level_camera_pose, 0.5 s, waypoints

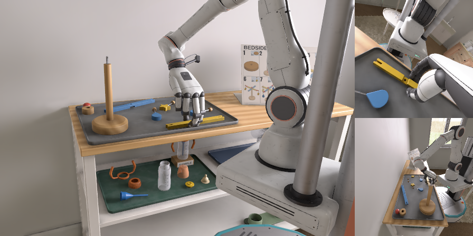R 64 405 1022, 0 100 0, 47 0 -88, 33, tips 21 40 177, 34 94 178, 9 94 178, -14 57 94, -31 55 85. Camera 431, 1 36 93, 100 -4 0
R516601506500600500547500412033t500500500i500500500m500500500r500500500l500500500

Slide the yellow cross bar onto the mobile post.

R516601506500600500547500412007t500509500i500489500m500490500
